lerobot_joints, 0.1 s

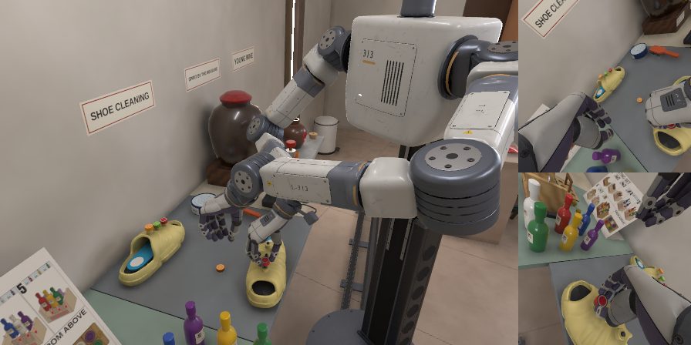R joints 33 26 -82 107 -1 -87 91, 420 -48 901, 0 0 -100, 98 -17 0, 19, tips 15 28 125, 21 61 125, 4 61 126, -13 55 122, -27 57 109. L joints 75 26 -96 92 76 -41 -1, 530 -28 1041, 0 0 -100, -36 93 0, 8, tips 15 -35 125, 21 -59 126, 4 -58 125, -13 -59 122, -27 -61 109. Torso joints 894. Base. Camera 766 564 1522, -43 -78 -45, -88 48 -1
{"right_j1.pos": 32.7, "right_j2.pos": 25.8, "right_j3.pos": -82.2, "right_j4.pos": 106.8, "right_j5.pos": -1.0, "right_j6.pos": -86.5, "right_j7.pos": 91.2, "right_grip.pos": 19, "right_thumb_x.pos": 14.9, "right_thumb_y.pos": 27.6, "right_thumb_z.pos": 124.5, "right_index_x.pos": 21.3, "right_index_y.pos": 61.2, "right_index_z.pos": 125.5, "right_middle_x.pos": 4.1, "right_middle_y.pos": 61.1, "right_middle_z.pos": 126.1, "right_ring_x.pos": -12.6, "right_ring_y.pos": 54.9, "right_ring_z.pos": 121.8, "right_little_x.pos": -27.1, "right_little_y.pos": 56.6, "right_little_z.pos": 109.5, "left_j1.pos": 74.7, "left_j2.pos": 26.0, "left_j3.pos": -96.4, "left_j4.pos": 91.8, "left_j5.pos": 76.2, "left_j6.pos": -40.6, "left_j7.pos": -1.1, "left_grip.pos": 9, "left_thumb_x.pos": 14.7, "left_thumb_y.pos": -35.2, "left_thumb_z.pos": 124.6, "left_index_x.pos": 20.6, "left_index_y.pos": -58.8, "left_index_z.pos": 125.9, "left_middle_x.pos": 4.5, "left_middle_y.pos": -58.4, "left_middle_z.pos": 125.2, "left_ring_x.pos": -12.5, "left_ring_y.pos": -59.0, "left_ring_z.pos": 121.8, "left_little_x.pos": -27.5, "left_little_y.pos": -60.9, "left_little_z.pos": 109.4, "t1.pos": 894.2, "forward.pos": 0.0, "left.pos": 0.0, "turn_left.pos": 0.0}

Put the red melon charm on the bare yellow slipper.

{"right_j1.pos": 32.7, "right_j2.pos": 25.6, "right_j3.pos": -83.5, "right_j4.pos": 104.9, "right_j5.pos": -1.5, "right_j6.pos": -84.9, "right_j7.pos": 92.5, "right_grip.pos": 4, "right_thumb_x.pos": 15.3, "right_thumb_y.pos": 39.8, "right_thumb_z.pos": 121.5, "right_index_x.pos": 20.3, "right_index_y.pos": 55.0, "right_index_z.pos": 123.5, "right_middle_x.pos": 4.6, "right_middle_y.pos": 54.1, "right_middle_z.pos": 123.1, "right_ring_x.pos": -12.6, "right_ring_y.pos": 54.9, "right_ring_z.pos": 121.8, "right_little_x.pos": -27.1, "right_little_y.pos": 56.5, "right_little_z.pos": 109.5, "left_j1.pos": 74.7, "left_j2.pos": 26.0, "left_j3.pos": -96.4, "left_j4.pos": 91.8, "left_j5.pos": 76.2, "left_j6.pos": -40.6, "left_j7.pos": -1.1, "left_grip.pos": 9, "left_thumb_x.pos": 14.6, "left_thumb_y.pos": -34.8, "left_thumb_z.pos": 124.0, "left_index_x.pos": 21.0, "left_index_y.pos": -59.0, "left_index_z.pos": 125.8, "left_middle_x.pos": 4.4, "left_middle_y.pos": -58.6, "left_middle_z.pos": 125.7, "left_ring_x.pos": -12.5, "left_ring_y.pos": -58.6, "left_ring_z.pos": 121.9, "left_little_x.pos": -27.4, "left_little_y.pos": -60.9, "left_little_z.pos": 109.4, "t1.pos": 894.0, "forward.pos": -0.1, "left.pos": 0.0, "turn_left.pos": 0.0}
